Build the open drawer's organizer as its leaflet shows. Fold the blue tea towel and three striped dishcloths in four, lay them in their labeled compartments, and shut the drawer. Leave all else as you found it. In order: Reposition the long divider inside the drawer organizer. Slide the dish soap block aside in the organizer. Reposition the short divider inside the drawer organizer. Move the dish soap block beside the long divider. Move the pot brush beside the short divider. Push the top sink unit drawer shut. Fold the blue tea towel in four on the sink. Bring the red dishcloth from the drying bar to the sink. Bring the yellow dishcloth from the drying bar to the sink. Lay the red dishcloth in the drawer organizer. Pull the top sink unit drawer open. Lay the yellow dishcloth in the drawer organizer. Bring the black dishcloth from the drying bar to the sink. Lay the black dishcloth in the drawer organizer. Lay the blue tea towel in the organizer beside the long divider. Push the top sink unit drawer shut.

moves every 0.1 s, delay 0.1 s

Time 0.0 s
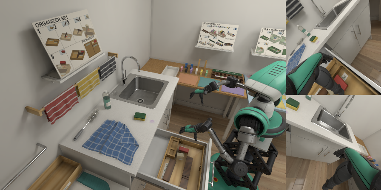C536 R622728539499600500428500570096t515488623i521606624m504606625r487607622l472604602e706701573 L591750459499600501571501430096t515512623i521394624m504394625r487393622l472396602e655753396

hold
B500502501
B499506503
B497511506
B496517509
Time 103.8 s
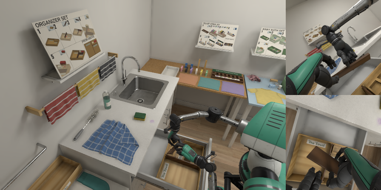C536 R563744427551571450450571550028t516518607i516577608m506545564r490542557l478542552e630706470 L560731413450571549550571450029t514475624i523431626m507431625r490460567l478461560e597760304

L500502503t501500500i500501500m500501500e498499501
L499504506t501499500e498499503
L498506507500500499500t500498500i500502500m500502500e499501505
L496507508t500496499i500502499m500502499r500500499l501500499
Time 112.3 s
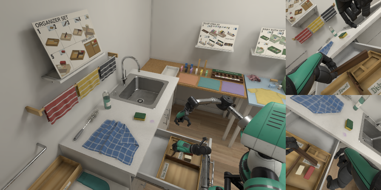C536 R577728462531593481419536546040t515509616i515584617m506543574r490540566l478539559e657698494 L561745424469593522577538449003t515462624i523444625m506443625r490458556l478458551e591760332

Le478466480
L499498499e480464481
Lt501488496m500507496r500499499e482463483
Le485462485
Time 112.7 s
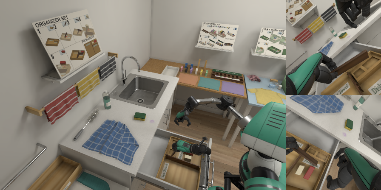C536 R577728463531593481419536546040t515509616i515584617m506543574r490540566l478539559e657698494 L561745425469592522577538449003t515462624i523444625m506443625r490458556l478458551e581744323

L500499500e487462487
Le490462489
L500499499e492462490
L499498499501500500500e494463492
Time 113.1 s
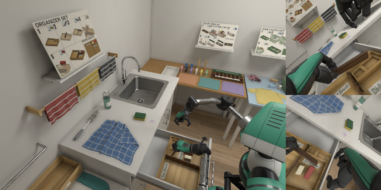C536 R577728463531593481419536546040t515509616i515584617m506543574r490540566l478539559e657698494 L561745425469593521577538449003t515462624i523444625m507444625r490457556l478458551e577732320

Le497475496
hold
hold
hold
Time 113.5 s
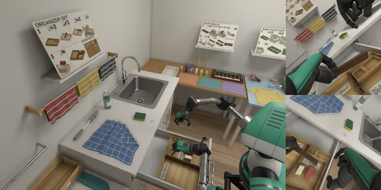C536 R577728463531593481419536546040t515509616i515584617m506543574r490540566l478539559e657698494 L561745425469592522577538449003t515462624i523444625m507444625r490457556l478458551e575722318

hold
R502500502501499501500 L501501502499499499500
R505501505501498502500 L502502504498498497500
R509502509501497503500 L504505508497497495500
R512503513502496505500 L505507512496496492500
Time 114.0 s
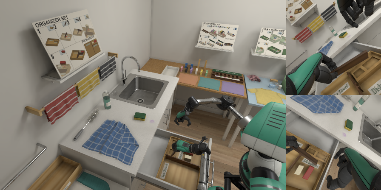C536 R578728464530594483418534545040t515509616i515584617m506543574r490540566l478539559e658698495 L561746425470593520578536449003t515462624i523444625m507444625r490457556l478458551e575722319

R516503517503494507500 L506510515495495490500
R518504519503494507500 L506511517495495489500
R518504519502493508500 L507511518494494489500
R518504519502493508500 L507512518494494489500
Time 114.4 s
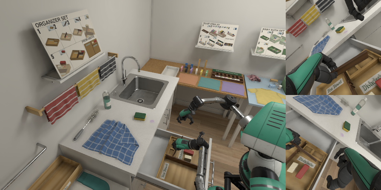C536 R584730470523597488412525540040t515509616i515584617m506543574r490540566l478539559e669701500 L564750431482598512585522453003t515462624i523444625m507444625r490457556l478458551e574723330

R519505520503493508500 L506512517494495490500e501499528
R518505520503494508500 L505513514495495491500e502499524
R518504520503494508500 L505512511497496493500
R518504519503493507500 L504512509498498496500
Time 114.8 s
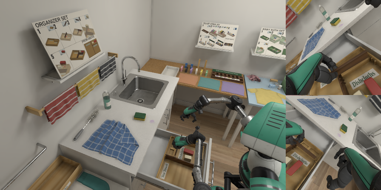C536 R591732479512599494406513532040t515509616i515584617m506543574r490540566l478539559e684706504 L567756437496600502591504459003t515462624i523444625m507444625r490457556l478458551e575723342

R517504517502494507500 L503512506499499498500
R514504515502495506500 L501511504
R510502511501496504500 L501508503
R506501507501498502500 L501505502
